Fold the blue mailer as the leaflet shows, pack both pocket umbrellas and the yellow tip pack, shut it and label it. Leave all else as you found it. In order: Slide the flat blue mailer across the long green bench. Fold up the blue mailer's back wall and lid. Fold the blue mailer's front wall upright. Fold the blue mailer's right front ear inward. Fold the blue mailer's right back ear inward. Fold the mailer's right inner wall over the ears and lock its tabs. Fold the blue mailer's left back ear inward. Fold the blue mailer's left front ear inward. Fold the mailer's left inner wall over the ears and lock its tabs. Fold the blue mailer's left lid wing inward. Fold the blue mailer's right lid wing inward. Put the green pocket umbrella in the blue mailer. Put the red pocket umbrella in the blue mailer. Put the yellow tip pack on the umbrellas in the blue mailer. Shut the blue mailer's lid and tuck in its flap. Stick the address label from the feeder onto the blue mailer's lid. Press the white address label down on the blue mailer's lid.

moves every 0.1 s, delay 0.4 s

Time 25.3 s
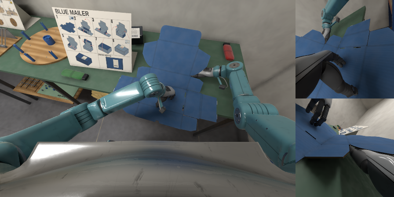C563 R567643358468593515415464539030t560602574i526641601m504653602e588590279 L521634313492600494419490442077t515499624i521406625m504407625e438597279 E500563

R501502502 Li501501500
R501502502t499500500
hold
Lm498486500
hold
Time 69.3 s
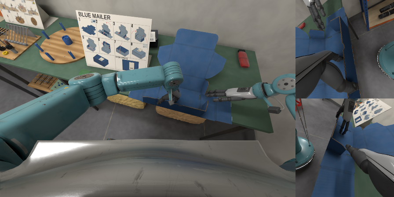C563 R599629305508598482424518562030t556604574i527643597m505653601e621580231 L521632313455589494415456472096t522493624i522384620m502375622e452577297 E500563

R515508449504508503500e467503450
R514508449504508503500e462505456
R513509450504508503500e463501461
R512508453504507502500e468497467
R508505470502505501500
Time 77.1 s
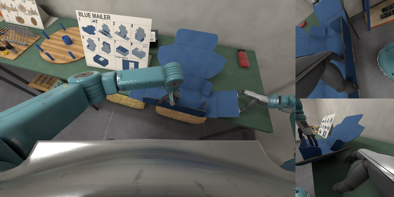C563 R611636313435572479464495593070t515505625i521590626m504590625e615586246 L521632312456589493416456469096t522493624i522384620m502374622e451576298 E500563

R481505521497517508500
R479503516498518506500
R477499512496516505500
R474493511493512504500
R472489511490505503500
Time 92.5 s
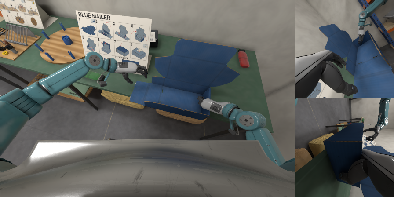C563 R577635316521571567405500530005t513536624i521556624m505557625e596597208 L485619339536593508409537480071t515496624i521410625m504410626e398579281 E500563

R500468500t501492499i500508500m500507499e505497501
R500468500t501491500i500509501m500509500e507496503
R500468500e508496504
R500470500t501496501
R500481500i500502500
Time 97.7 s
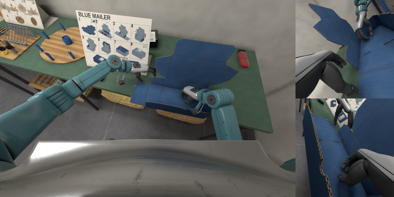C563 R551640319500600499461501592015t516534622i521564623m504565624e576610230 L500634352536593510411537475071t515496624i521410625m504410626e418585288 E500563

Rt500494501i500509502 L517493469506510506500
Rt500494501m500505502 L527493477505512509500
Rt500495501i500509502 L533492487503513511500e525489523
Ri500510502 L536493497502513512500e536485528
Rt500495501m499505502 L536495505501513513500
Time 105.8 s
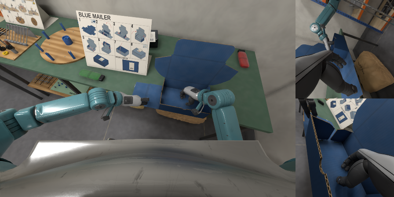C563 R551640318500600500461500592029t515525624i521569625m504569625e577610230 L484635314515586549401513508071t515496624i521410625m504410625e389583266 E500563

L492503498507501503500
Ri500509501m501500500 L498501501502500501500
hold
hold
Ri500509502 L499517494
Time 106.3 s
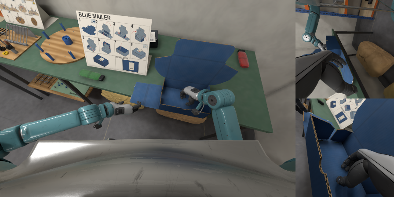C563 R551640318500600500461500592029t515525624i521569625m504569625e577610230 L473638311511567573401501514071t515496624i521410625m504410625e383584251 E500563

L498531490
L500534497
L502528509
Ri500508502 L504515518
L504501522500500500500
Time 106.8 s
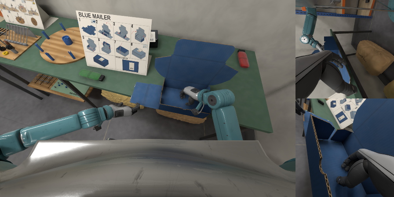C563 R551640318500600500461500592029t515525624i521569625m504569625e577610230 L472644309511567573401500514071t515496624i521410625m504410625e384586248 E500563

L502484516500500498500
L498470508499500496500
L499463503498500494500
L504462501498500491500
L509462500497500489500
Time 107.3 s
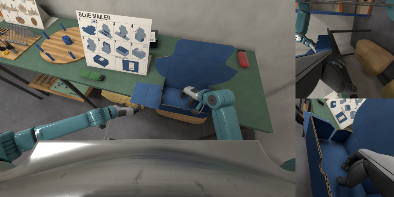C563 R551640318500600500461500592029t515525624i521569625m504569625e577610230 L474650316511567574401500514071t515496624i521410625m504410625e388589251 E500563

L513464499496500487500
L518468498495500486500
L523471497495501487500
L527474497495501488500m499500499
L530477496495501490500
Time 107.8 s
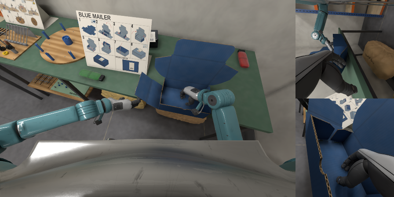C563 R551640318500600500461500592029t515525624i521569626m504569625e577610230 L476631316521567571402515514071t515496624i521410625m505410626e382581255 E500563

Ri501509501 L532481496496501492500
L534484496496502493500m500498500
L535488498496503496500
L535492500496504498500
Rm499500500 L534497504496504501500
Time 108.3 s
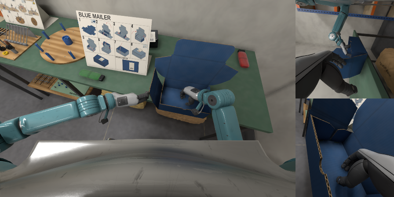C563 R551640318500600500461500592029t515525624i521569626m504569625e577610230 L489617313536567565408537513070t515496624i521410625m504412625e384583258 E500563

Ri501508502 L533502507497503504500
L532508510497503506500
Rt500499501 L530513513496502507500i500497500m500501501
L525519516496502507500i500496500
L520521515496502507500
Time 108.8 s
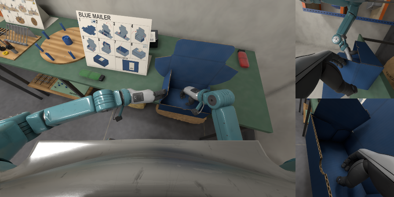C563 R551640318500600500461500592029t515525624i521569625m504569625e577610230 L509613313542570558410540516070t515496624i521413626m504410625e399590269 E500563

L512515511i500497500
Rt499499500i500508502 L504506505499500502500
hold
Li500501500
Rt499499500
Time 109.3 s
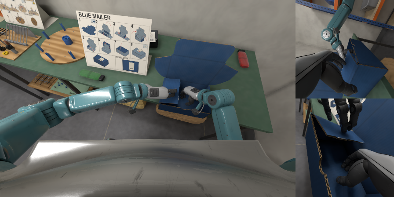C563 R551640318500600499461501592029t515525625i521569625m504569625e577610230 L520620319536577552407532517071t515496624i521409626m504411626e410590280 E500563

L504504504500501502500t500496500i501504500m500504500
L511511510499503505500t500495500i501505500m500505500
L514515515499504507500i501505500
Rt500499500 L510514515498503508500t500496500i500505500m500505500
L504511512498501508500t499496500i500505500m500505499
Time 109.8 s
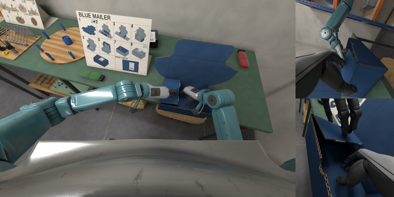C563 R551640318500600500461500592029t515525624i521569626m504569625e577610230 L520621320535578552406531517072t515496624i520408625m504411626e412590281 E500563

Rt500499500 L501510511499500508500t499501500i500505500m500506499
L500510510499500508500i500505500m500505500
L500510511499501508500t500502500i500500501m500505500
L500510511499500508500i500499500m500505500
L500510510500500508500m500502500
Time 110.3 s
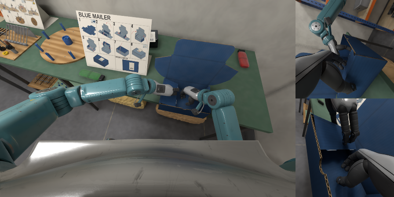C563 R551640318500600500461500592029t515525624i521569626m504569625e577610230 L524628326526583549404518521058t515490624i521415625m504420625e420584290 E500563

L499509509499500507500t501493500i500505500
L499509508499500505500i500505500
L498508507499500504500
L498508507499500504500t500495500i500505500m500504500
L499506507499500503500t500495499i500505499m500505499
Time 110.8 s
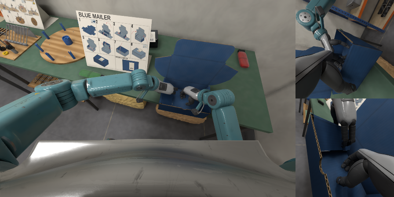C563 R551640318500600500461500592029t515524624i521569626m504569625e577610230 L524632330516586548403507521058t515492624i521415625m504423625e424581294 E500563

L498503506499500500500i500505499m500505499
Rt501500500 L496500504499499497500t500496500i500505500m500505500
L495498504499499495500t500497500i500505500m500505500
Ri500508501 L496498503498500494500t500497500m500506500
L496497503498500494500t500496500i500505500m500506499
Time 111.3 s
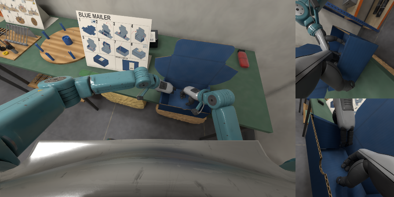C563 R551640318500600500461500592029t515524624i521569626m504569625e577610230 L523635333511588546402501522044t516482624i521421625m504426625e427579296 E500563

L495497503499500494500t500495500i500506500m500507499
L496497503499500494500t500494499i500506499m500507498
L495498503499500494500t500493499i499507499m501508498
L495498503498500494500t500493499i499507499m501509498
L496498503498500495500t500494499i500507499
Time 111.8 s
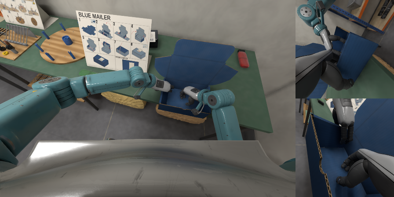C563 R551640318500600500461500592029t515525624i521569625m504569625e577610230 L521634333519588544403510521035t516478624i521426625m504429626e424579295 E500563

L497498503t500494499i500507499m500509498
Lt500493498i500508498m500510497
L497499502500499499500t500493498i499509498m500511497
Rt500500501 Lt500493498i499510498m500512497
Ri500507502 Lt501493498i500511497m500512496
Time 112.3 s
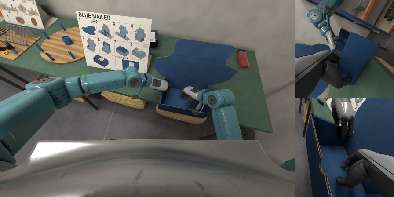C563 R551640318500600499461500592029t515525624i521569625m504569625e576610230 L519632334527587542404520521020t516467623i521432625m505433626e420579294 E500563

Ri500506502 Lt501492498
L498500503t501491497i500511497
Ri500505501 L497499503499500496500t501489497m500512496
Rt500498500 L497498502498500491500t501489496i499512496m500512495
Ri500505501 L496497503498500489500t501488496
L496496503498499488500t502487495i499512496m500513494
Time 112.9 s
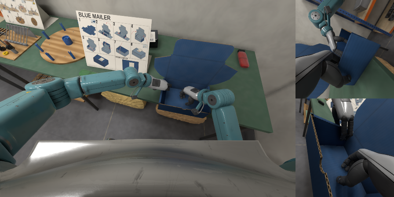C563 R551640318500600499461500592029t515526625i521570626m504569625e576610230 L519632334528587542404521521016t516465622i521434625m504435627e419579294 E500563

Rt499498500i500505501 L497495503499499491500t502486495i499513496e493504495
Lt502485494m500514494
Ri499504501 Lt503484494i499513496m501514494
Rt499498500 Lt503483493i499514495
Lt503482493m501514494
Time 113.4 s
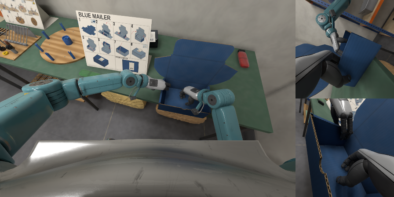C563 R551640318500600499461500592029t516525625i522570626m504569625e576610230 L519632334539583539408534520015t515465622i521435625m504435627e417580292 E500563

Lt502481492i500515495
Ri499503501 Lt502480491m500515493
L500497502500500501500t501488495i499509497m500509496
L503498500499500507500t500498500i499502500m500502500
Rt500498500i500503501 L505500499498500512500t500501500i499499500m500499500
L507502498498500514500t500501500i500498500m500498500
L508506497498501515500t500501500i500497500m500497500
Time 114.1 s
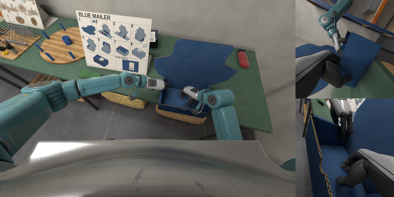C563 R551640318499600500461500592029t515525624i521570626m504569625e576610230 L519632334541582539409536520014t516465622i522436625m504435627e416580291 E500563

Rt500499500 L507509496500501516500t501501500i500497500m500497500
L506511495501500516500t501506500i500493500m500491499
L506513495502500515500t502508501i500492500m500491498
L505512496502500513500t502509501i500492500m500495499
Ri500503501 L503507499t501507501m500500499
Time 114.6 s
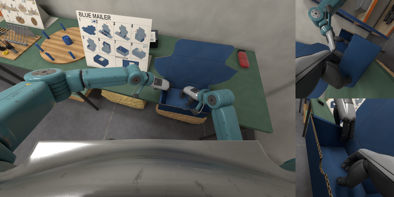C563 R551640318500600500461500592030t515524624i521569625m504569625e577610230 L521633333520591537403513521025t514471623i521431625m504432627e424573299 E500563

L501502501501500503500t500502501m500502500
Rt500500501 Lt500495500i500501500
Rt500500501i500502501 L501501501500500500500t500489499i500505500
Lm500502499
Rt500500499 L500500501t500494499i500506500m500503499
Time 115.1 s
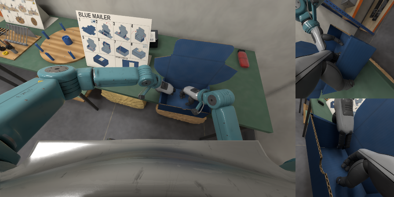C563 R551640318500600500461500592030t515524624i521570625m504569625e577610230 L522637331504592539402495520043t516482624i521422625m504425625e431572300 E500563

Rt500500499 L499500501t500494499i500506499m500503499
Ri499501500 L498500501500500499500t500493499i500506499m500503500
L498500501t500492499i500506499m500503500
L498499501499500497500t501491498i500506499m500503500
L497497502499500496500t501491498i500507499m500504499
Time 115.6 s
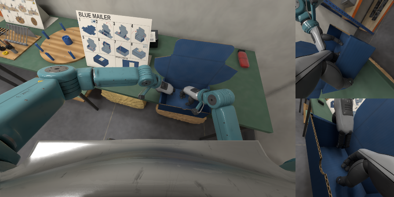C563 R551640318500600499461500592030t515524624i521569626m504569625e577610230 L522637331503592539402495520034t516475624i521425625m504427625e431572300 E500563

L497496502499500495500t501490497i500507499m500504499
Rt500500501m501500501 L497496502499500495500t500490497i500508498m500504499
Ri499501501 L496496502499500496500t500489497i500509498m500504499
L496495502499500496500i499510498m500505499
L496495502499500495500t500489497i499511498m500506498
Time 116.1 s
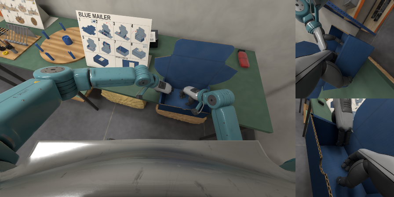C563 R551640318500600500461500592029t515525624i521569625m504569625e577610230 L520636331509592538402501520024t516469623i521430625m504431625e427573299 E500563

L496495502499500495500t500489497i499512497m500508498
Ri500500501 L496496502499500496500t500488496i500513496
L496496502499499496500t500488496i500514496m500509497
Rt500499500 L497496502499499497500t500487496i499515496m500510497
Ri499500501m500501500 Lt500486495i499516496m500511496
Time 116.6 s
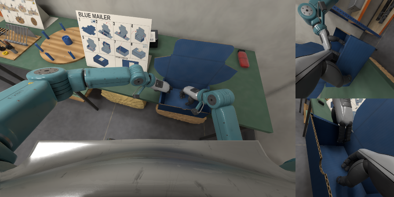C563 R551640318500600499461501592029t515525625i521570625m504569625e576610230 L519635332516592537403509521020t516466623i521430625m504431625e424573299 E500563

Rt500499500 Lt501485494
Lt501483494i500516495m501511496
Lt501482493i499516495m501511496
Lt501481493i499516495
Lt501481492i499516494m500511495
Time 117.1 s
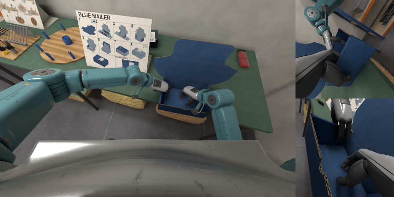C563 R551640318500600500461500592029t515525625i521569626m505569625e576610230 L519634331520591535403514520016t516464623i521433625m504433625e421573298 E500563

Ri499501500 L499497502t501480492i500516495m500511496
Lt501479491i500516494m500511496
Lt501479491
Ri500501500 Lt501478490i499513495m500509496
Rm499499500 Lt501477489i499514495m500510496
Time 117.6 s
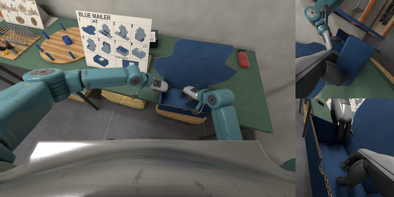C563 R551640318499600500461500592029t515524625i521568626m505569625e576610230 L518634332520591535403514520009t517461622i521438624m504437624e421573298 E500563

Ri500501501 L501498501t501476489i499515495
L502499501501500501500t501474487i499516493m501512495
L502500500501500502500t502473487i498517493m501512495
Rt501500500 L502501500500500502500t502471485i498518492
L502502500500500502500
L502503501500500502500t502469484m501512495
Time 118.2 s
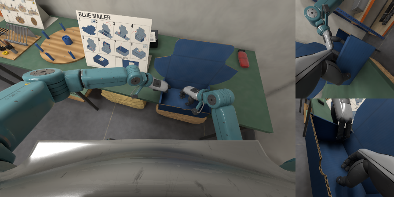C563 R551640318500600499461501592029t515525624i521569625m504569625e577610230 L518634332520591536403513520004t517460623i522442624m504440624e421573298 E500563

L501504500500500503500t502468483i498518491m501513494
L501504500500500503500
L501505500500500503500t503466482i497519491
L501505500t503466481i497520491
hold
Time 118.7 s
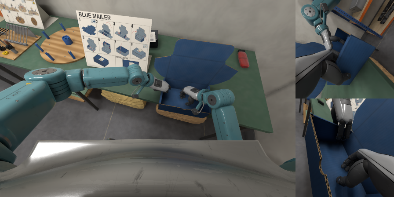C563 R551640319500600500461500592029t515525624i521569625m504568625e577610230 L519634332517592537403510520003t517460623i522442624m505441624e423573298 E500563

Ri499501500
L501504502500500500500
Rt501500500
Ri500501501m501500500
Lt504467482i501518491
Rm501501500 L501505502506500501500t502474487i502514494m499510495
L501504502513499500500t501480492i502509497m499507497
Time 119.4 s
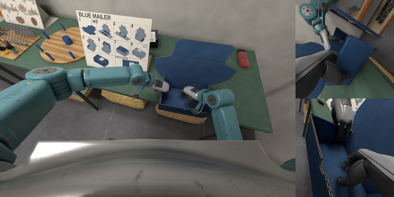C563 R551640319500600500461500592029t515525624i521569625m503569625e577610230 L519634332515592537402507520003t516460623i519443624m505442624e424573299 E500563

L501504502517499500500t500486495i503505499m500505498
L501504503518499500500t499489496i500503499
L501504504518499500500t499491497i500502499m500504498
L500504504517499499500t498492497i500502499
Ri500500501 L500507504512499499500t498493498i500501500m500504498
L500511504506500500500t498494498
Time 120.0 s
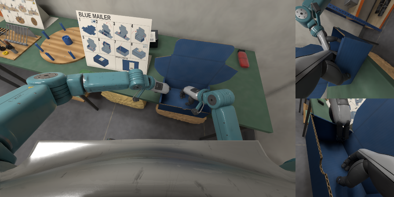C563 R551640319500600500461500592029t515525624i521569625m505569625e577610230 L519634332514584553402504521004t516461623i521442624m504441625e422579294 E500563

L500514503t498495499i500501500
Rt499500500i501499500 L499516503m500503499
L498516503t501494498m500501500
Ri501498500
hold
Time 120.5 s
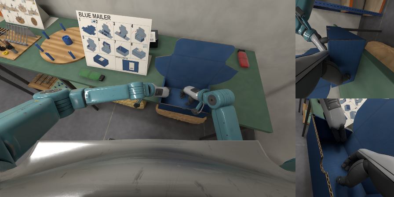C563 R551640319500600500461500592030t516525624i521570626m505569625e577610230 L519635333515571569402501521005t515461623i521441624m504441624e421586289 E500563

hold
Ri501497500 L498514503
Rt499499500 Le502515486
Le503522479
Ri501496500 Le505524476
Le506522477
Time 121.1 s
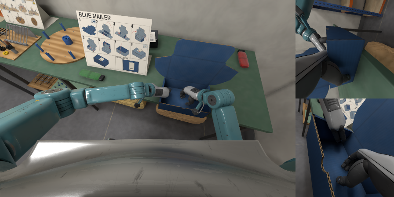C563 R551640319500600500461500592030t516525624i521570626m505569625e577610230 L520636334515572568402502521006t513463624i521441624m504441624e422586289 E500563

hold
hold
Ri500496500
hold
Rt498500500i500495499
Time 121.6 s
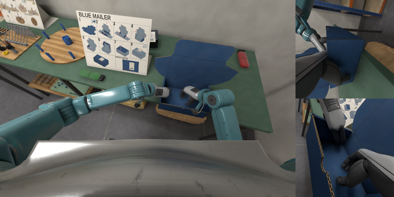C563 R552640319500600500462500592030t516525624i521570625m505569625e577610230 L520636334516572568402502521006t513463624i521441624m504441624e423593282 E500563

hold
L498512503t501497499m500501500
Rt499500501 L498509504t500501500m500501500
L499505505502501501500i500499500m500499500
Ri500494500 L500502506502502501500t500502500i500498500m500498500
L500491506t500502500i500497500m500497500
L499475503t500503500i500496500m500497500
L499462500t501510500i500491500m500491500
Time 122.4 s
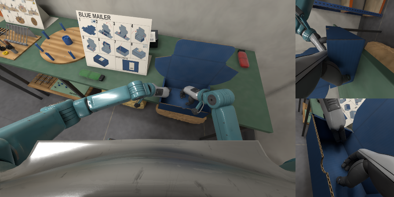C563 R551640319500600500462500592030t515525624i521570625m505569625e576610230 L520636334515572568402501521007t513464624i521441624m504441624e423594281 E500563

L499457500t501511501i500490501m500491501
R502508496t499500499 L496463501495499499500i500493501
R501501496 L488475504489498496500
R495496498 L482486505484498495500t501502500
R485494502499500499500t501500500 L479491505483498494500
